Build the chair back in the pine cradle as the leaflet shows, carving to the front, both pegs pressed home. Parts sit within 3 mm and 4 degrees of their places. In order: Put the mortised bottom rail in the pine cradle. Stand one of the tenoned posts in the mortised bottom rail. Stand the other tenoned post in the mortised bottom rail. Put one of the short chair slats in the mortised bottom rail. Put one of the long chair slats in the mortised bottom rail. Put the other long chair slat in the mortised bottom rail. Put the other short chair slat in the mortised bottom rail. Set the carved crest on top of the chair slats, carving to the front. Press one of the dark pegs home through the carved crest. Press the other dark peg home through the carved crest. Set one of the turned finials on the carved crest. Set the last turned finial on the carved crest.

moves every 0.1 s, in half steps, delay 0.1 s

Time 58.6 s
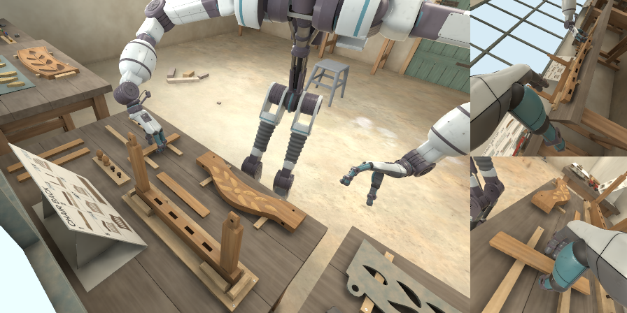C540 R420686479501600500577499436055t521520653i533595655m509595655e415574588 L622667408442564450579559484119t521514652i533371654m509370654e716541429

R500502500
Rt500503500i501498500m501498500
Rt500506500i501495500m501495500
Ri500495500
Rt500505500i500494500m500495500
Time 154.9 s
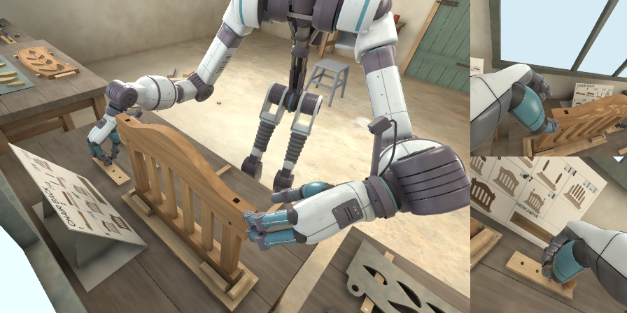C540 R388670438500600500434500425006t521543653i534570655m509567654e463645552 L519595324443565550565499576056t521480654i533404655m509404654e629615395

hold
R500498500 L500502500
R504484498 L493514503
R511466495499498503500 L486528509498502501500
R539454490499492512500 L480536514
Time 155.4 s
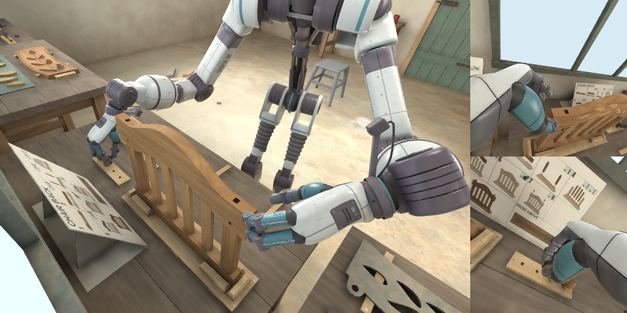C540 R388668437500600500434500425006t521543653i534570655m509567654e463645552 L518597324443565550565499576056t521480654i533404655m509404654e629615395

R570454484502484521500e525510519 L481536516
R599462483501480529500e540516532 L480530519
R610472484500478531500t500508498 L480526519
R617480485500478531500i499494498 L482520518
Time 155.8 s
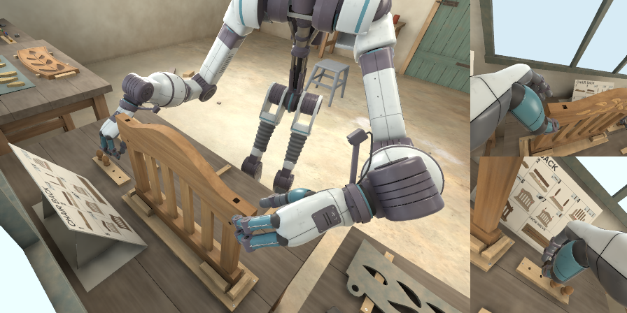C540 R402659435485599499443490419006t521543653i534570655m509567654e467646555 L514603327443565550566500575056t521480654i533404655m509404654e628619398

R616478482500476531500t501509498m500497499 L485516514t500496500i501502500m500502500
R615476476500476531500 L490508507t500492500i501505500m500505500
R615476471500476531500 Lt500489500i500508500m500508500
R613474463500476531500 L500500500t500489500i500510500m500510500
